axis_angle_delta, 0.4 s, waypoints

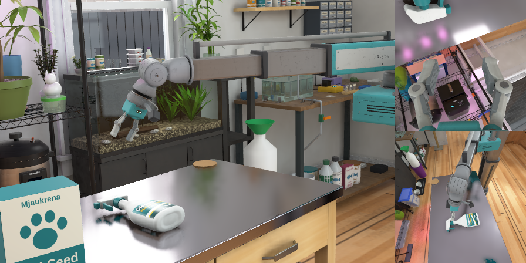R 423 888 1142, 29 39 -88, -3 92 39, 45. Camera -818 1754 1459, 72 -67 -20, -68 -73 -4

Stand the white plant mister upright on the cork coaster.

position: 0.0 0.0 -9.7; rotation: 0.79 -0.61 0.00 1.0
